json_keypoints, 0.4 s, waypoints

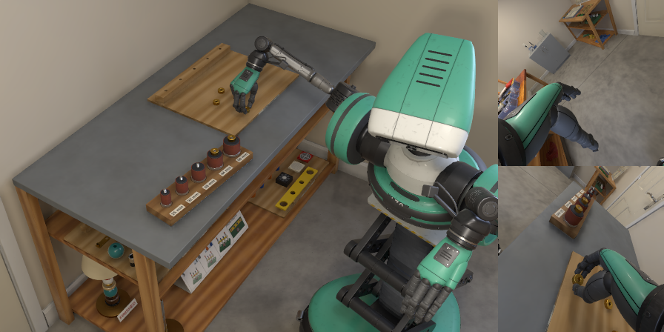R 43 -690 58, -1 -1 -100, 100 9 -1, 17, tips 15 30 124, 24 63 125, 6 63 125, -10 41 57, -21 41 52. L 440 250 308, 0 0 -100, -100 0 0, 96, tips 15 12 123, 21 -106 124, 4 -106 125, -13 -107 122, -28 -104 102. Base. Camera 1228 555 1337, -52 -54 -67, -72 69 1
{"right": {"points": [43.5, -689.2, 178.4, 24.0, -691.9, 58.6, 61.1, -688.4, 58.3], "thumb": [14.8, 30.5, 123.8], "index": [23.9, 62.6, 125.1], "middle": [6.0, 62.8, 125.3], "ring": [-9.5, 40.5, 57.2], "little": [-21.3, 40.5, 52.3]}, "left": {"points": [440.6, 249.6, 428.3, 382.5, 249.6, 308.3, 498.5, 249.6, 308.3], "thumb": [15.1, 12.0, 123.1], "index": [21.1, -105.7, 124.2], "middle": [4.0, -106.2, 125.3], "ring": [-12.5, -106.9, 121.5], "little": [-28.1, -104.4, 102.2]}, "base": [0.0, 0.0, 0.000]}

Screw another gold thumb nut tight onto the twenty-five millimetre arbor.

{"right": {"points": [83.5, -676.3, 186.7, 72.4, -677.6, 66.7, 94.9, -675.2, 66.7], "thumb": [16.1, 43.2, 120.1], "index": [22.7, 55.2, 122.5], "middle": [5.9, 55.9, 122.5], "ring": [-10.3, 42.3, 56.0], "little": [-21.1, 41.0, 51.8]}, "left": {"points": [440.8, 249.8, 428.2, 382.8, 249.7, 308.2, 498.8, 249.7, 308.1]}, "base": [0.1, 0.0, 0.000]}
